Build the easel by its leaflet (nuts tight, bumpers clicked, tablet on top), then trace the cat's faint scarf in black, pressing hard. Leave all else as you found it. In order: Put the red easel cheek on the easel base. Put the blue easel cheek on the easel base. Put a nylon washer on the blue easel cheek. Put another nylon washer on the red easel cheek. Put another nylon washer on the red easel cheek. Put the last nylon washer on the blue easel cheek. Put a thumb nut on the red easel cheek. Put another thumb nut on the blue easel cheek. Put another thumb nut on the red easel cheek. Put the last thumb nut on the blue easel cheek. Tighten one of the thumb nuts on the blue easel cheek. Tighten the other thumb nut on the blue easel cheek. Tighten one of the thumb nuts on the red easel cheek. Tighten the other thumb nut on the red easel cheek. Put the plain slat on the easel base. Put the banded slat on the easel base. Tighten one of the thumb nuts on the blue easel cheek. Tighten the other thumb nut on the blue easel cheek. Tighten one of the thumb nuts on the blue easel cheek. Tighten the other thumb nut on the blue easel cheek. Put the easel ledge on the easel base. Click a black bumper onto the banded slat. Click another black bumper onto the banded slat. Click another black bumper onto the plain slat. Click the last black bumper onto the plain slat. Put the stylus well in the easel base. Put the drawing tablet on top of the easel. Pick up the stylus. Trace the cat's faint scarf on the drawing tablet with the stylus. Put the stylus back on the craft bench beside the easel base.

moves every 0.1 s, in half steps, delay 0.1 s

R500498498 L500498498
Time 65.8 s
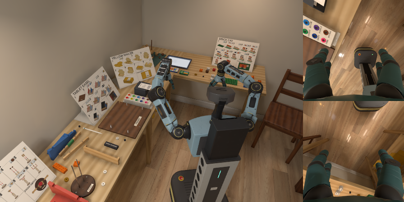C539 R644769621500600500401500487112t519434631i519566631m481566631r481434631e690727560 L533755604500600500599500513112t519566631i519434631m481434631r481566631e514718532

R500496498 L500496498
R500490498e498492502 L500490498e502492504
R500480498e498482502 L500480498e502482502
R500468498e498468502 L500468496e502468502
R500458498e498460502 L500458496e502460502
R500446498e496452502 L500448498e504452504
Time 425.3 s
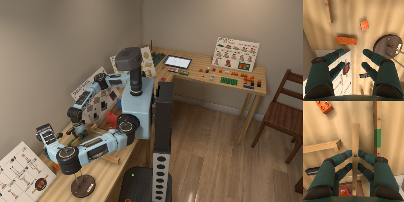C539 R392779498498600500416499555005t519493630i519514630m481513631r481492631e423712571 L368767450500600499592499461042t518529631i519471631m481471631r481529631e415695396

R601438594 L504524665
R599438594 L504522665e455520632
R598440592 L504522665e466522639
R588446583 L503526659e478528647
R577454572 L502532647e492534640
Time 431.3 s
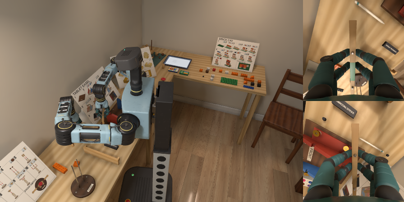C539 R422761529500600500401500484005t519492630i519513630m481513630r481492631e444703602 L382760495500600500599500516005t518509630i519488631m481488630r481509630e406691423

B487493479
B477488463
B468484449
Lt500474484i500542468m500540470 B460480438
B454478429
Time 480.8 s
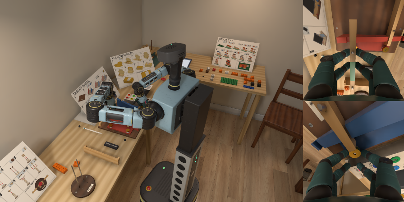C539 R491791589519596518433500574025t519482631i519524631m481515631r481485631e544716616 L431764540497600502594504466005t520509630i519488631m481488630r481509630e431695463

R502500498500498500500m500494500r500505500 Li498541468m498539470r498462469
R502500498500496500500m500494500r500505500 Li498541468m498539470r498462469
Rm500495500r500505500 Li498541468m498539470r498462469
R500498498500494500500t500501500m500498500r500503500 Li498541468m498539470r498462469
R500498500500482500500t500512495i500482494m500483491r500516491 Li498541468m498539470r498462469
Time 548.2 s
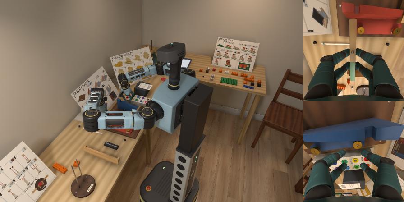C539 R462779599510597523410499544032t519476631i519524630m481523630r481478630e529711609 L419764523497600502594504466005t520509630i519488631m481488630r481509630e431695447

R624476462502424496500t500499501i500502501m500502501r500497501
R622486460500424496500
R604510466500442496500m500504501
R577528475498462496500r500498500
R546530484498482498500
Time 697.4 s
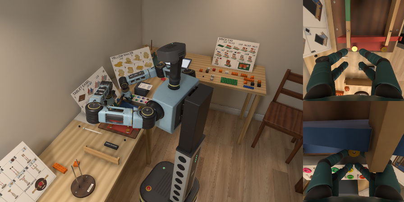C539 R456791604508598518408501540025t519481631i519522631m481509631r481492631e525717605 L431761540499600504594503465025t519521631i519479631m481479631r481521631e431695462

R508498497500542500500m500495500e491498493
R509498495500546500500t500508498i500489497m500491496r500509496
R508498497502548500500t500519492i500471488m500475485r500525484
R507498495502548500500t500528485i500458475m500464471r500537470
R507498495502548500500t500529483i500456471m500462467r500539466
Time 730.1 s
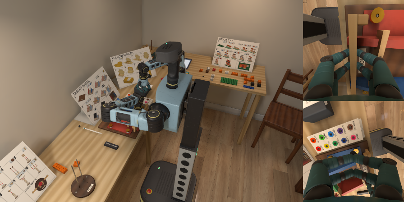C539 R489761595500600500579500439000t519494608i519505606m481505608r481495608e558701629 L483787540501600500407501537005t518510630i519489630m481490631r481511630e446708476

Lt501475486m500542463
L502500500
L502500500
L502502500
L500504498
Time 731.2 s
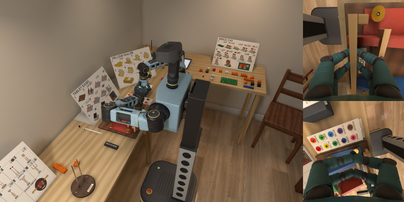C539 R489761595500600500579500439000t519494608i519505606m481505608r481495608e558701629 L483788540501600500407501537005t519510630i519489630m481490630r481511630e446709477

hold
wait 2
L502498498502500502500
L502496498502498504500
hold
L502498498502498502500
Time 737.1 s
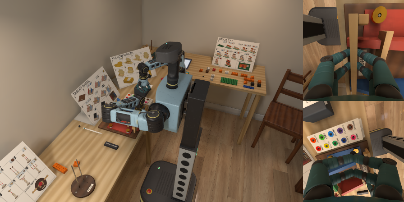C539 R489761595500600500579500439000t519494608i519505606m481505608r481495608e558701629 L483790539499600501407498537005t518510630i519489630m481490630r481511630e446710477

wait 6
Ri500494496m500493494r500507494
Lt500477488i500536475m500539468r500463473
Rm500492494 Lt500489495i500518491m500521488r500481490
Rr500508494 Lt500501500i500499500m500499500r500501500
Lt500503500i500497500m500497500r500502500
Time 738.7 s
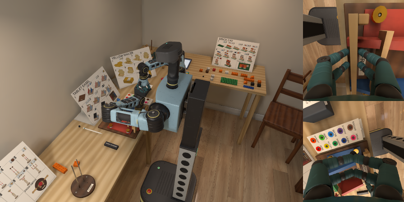C539 R489761595500600500579500439000t519494608i519505606m481505608r481495608e558701629 L483790539499600501407499537020t518519631i519482631m481482631r481519631e446710477

hold
hold
R469500487 L502468500
R434502475500502500500 L500436500
R391504463 L485400487
R366508455500504500500 L463388468
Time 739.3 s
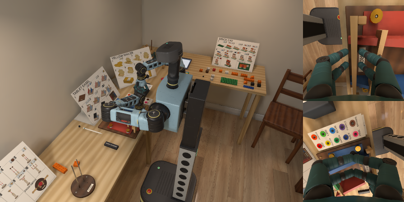C539 R483762593500600500579500438000t519494608i519505606m481505608r481495608e553702629 L483783540499600501407498537022t518519631i519481631m481481631r481519631e446708476

R348508449502506502500 L431404441
R345508445502506502500 L407434419
R349512445502506504500e355512440 L391466403e478470373
R358520450 L384486396
R389536461502504504500 L382496396
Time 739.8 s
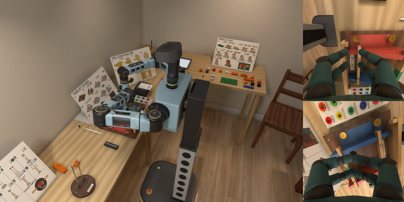C539 R452764583501600500576499435000t519494608i519505606m481505608r481495608e521707622 L466768526499600502407498537022t518519631i519481631m481481631r481519631e440698458

R426548475 L385506400
R463542486 L404524414
R486524495 L428542435
L458538460
hold
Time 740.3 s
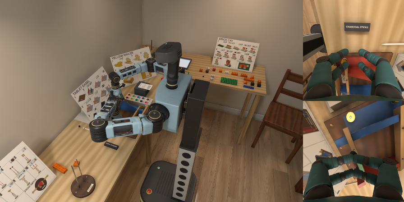C539 R439772579500600500575500434000t519494608i519505606m481505608r481495608e507710613 L445772508499600502407499537022t518519631i519481631m481481631r481519631e442698434

hold
hold
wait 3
R502498502 L502500500
hold
hold
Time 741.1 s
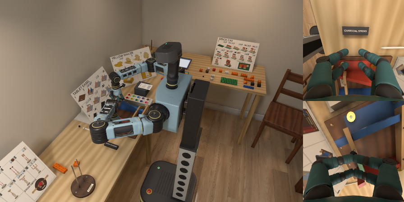C539 R439772579499600500575501434000t519494608i519505606m481505608r481495608e507710613 L444774507499600501407498537022t518519631i519481631m481481631r481519631e442699432

hold
L502498500
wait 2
R504502498
R504506496
R505510494
R505512494498500500500
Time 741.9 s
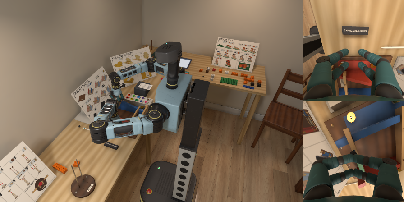C539 R439772579499600500575501434000t519494608i519505606m481505608r481495608e508710613 L444774507499600501407498537022t518519631i519481631m481481631r481519631e442699432

R504512496
R504512498
R502514498
R502512498
R502508498
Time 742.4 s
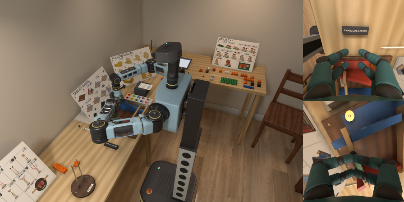C539 R439775578500600499575500434000t519494608i519505606m481505608r481495608e508711613 L444774507499600501407499537022t518519631i519481631m481481631r481519631e442699432

hold
hold
Rt500505497i500495498m500493496r500507496
Rt500503498i500498500m500496498r500504498
R502504498t500502499i500499501m500497499r500503499
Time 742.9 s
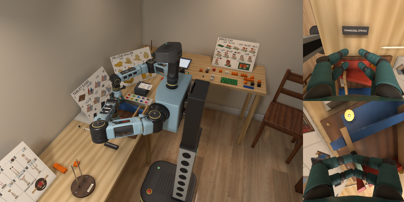C539 R439776578500600499575500434000t519494608i519505606m481506608r481495608e508712613 L444774507499600501407498537022t518519631i519481631m481481631r481519631e442699432

R502508498m500497498r500503498
R502512498
R502514498m500496497
R502514498
R502514498
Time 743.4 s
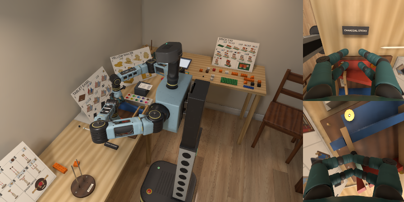C539 R439776578500600500575500434000t519494608i519505605m481506609r481494609e507712613 L444774507499600501407498537022t518519631i519481631m481481631r481519631e442699433

hold
hold
R502514498
R502514498
R504516498500500500500
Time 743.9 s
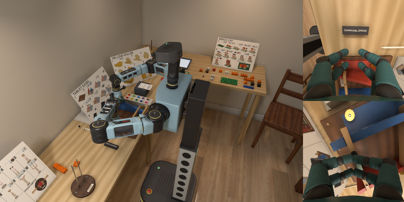C539 R439777578500600500576500435000t519494608i519505605m481506609r481494609e507712612 L444774507499600501407498537022t518519631i519481631m481481631r481519631e442699433

hold
hold
R504506498
R504498498t500500501i500502503m500500498r500500498
R502492498t500494501i500507504m500506499r500494499
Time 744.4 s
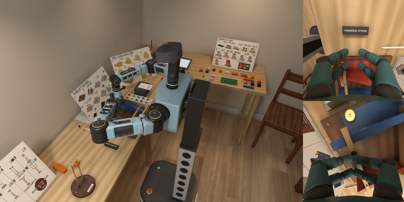C539 R439777578500600500576500435000t519494607i519505605m481506609r481494609e507712612 L444774507499600501407498537022t518519631i519481631m481481631r481519631e442699432

R502490498t500491501i500511504m500510500r500490500
R502486498t500491501i500511504r500491501
R504484498i500508503m500506501
Ri500503501
hold
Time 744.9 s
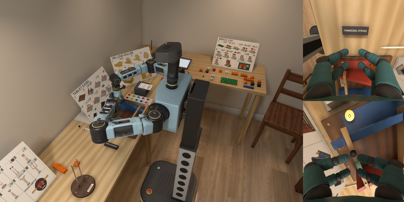C539 R439774578500600500576500435016t519484609i519516609m481516609r481484609e508711613 L444774507499600501407498537022t518519631i519481631m481481631r481519631e442699432

hold
hold
Lt500503501i500497501m500498501r500503501
Lt500514504i500486504m500487504r500514504
Lt500530504i500470504m500470504r500530504
Lt500536500i500460500m500460500r500540500
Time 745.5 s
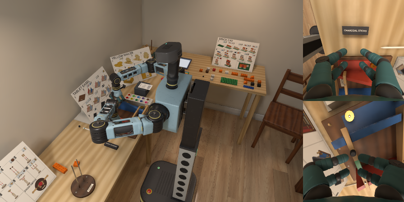C539 R439774578500600500576500435017t519483609i519516609m481516609r481484609e508711613 L444774507499600501407499537048t518533635i519469634m481469635r481531635e442699432

Lt500533497i500465497m500465497r500535497
Lt500520496
Lr500510497
Lm500496498
hold
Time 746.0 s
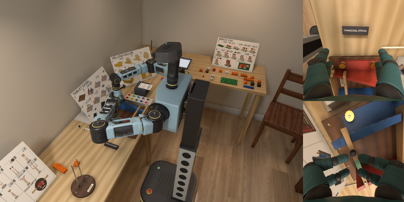C539 R439774578500600500576500435017t519483609i519516609m481516609r481484609e508711613 L444774507499600501407499537112t518566631i519434632m481435631r481566631e442699432

R508486503 L502500498500486500500t500488500i500511500m500511500r500489500
R517462508 L502500498500460500500m500512500e497496506
R540440518504500498500 L502500500500434500500t500489499i500510499m500511499r500489499
R567430531507500495500 L504498500500420500500t500490499i500509499m500510499r500491499
R590428543509500491500e560462544 L504498500500416500500t500489498i500510499m500511499r500490499
R606428550511500489500e570460545 L502498500500416500500t500488491i500511496m500512492r500489494
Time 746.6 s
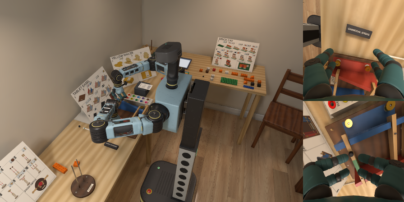C539 R447765582501600502576501434017t519483609i519516609m481516609r481484609e515707619 L444774507499600501400499501085t518550631i519448631m481449631r481551631e442699433

R613430555513500487500 L502500500500416500500t500484485i500512490m500513487r500488489
R615432555513502487500 L500500498500416498500t500485484i500517483m500517483r500482483
R611436553511502487500 L502500498500416498500t500488488i500515484m500514486r500485485
R604440550509500487500 L500500498500416500500t500491492i500512488m500510490r500489489
R581454538507500489500 L502500498500416500500t500492496i500509492m500508494r500492493e499502506
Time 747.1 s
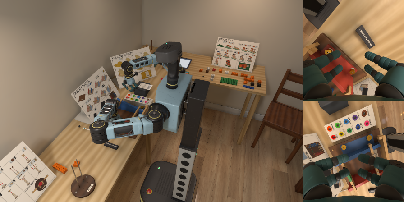C539 R467752592506599510575502434017t519483609i519516609m481516609r481484609e530701626 L444774507499600500415499448044t519529613i519468617m481470615r481531617e442700433

R548472523 L502498498500416500500t500492498i500508496m500508497r500492496
L500498498500416500500t500496499i500508497m500508498r500492497
L500500498500416500500t500496498i500502498m500502498r500498498
L500500498500416500500t500492496i500508494m500508494r500492494
L502500498502416500500t500498499i500503498m500503498r500497498e500500498
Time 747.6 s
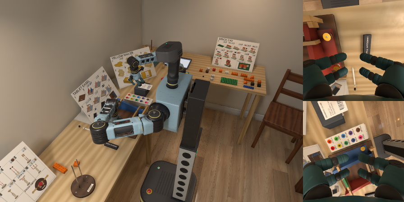C539 R478746597511599513575500434017t519483609i519516609m481516609r481484609e538698628 L444774507500600499461499408023t518519609i519480609m481480609r481520609e442701433

L502500498502432500500t500497499i500508497m500508497r500492497
L502498498502458500500t500504503i500499503m500498503r500501503
Lt500503502
hold
hold
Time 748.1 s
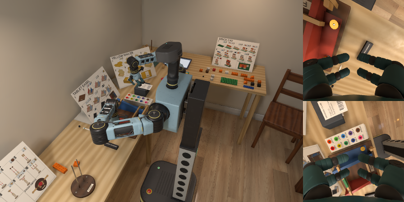C539 R478746597511599513575500434017t519483609i519516609m481516609r481484609e538699628 L444774507500600500503500400017t518517609i519484608m481484608r481516608e442701432

hold
B503500500
B511502500
B522503500
B534505501
R494502499 B543506501
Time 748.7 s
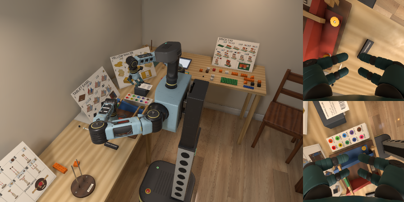C539 R473746599511599513575500434017t519483609i519516609m481516609r481484609e529699630 L439773508499600500503500400020t518518609i519482609m481482609r481518609e435701434

B550507501
B553508501
B553508501
B549507501
B543506501
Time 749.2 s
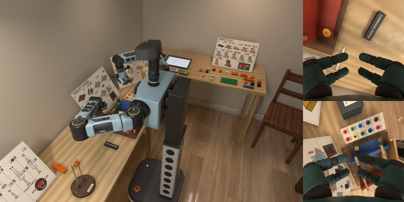C539 R446746604511599513576500434017t519483609i519516609m481516609r481484609e504699636 L412774514500600500503500400020t518518609i519482609m481482609r481518609e409701439

L504498498 B534505501
B523503501
B511501500
hold
hold
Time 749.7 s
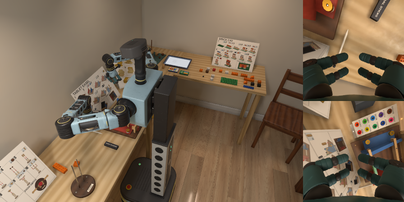C539 R433746607511598513576500435017t519483609i519516609m481516609r481484609e494699638 L400774516500600500504500400020t518518609i519482609m481482609r481518609e399701441

hold
hold
hold
hold
hold
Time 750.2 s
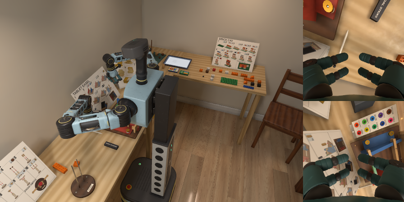C539 R434746607511599513576500435017t519483609i519516609m481516609r481484609e493699638 L400774516500600500504500400020t518518609i519482609m481482609r481518609e399701442

L504498498
hold
hold
hold
L498500502
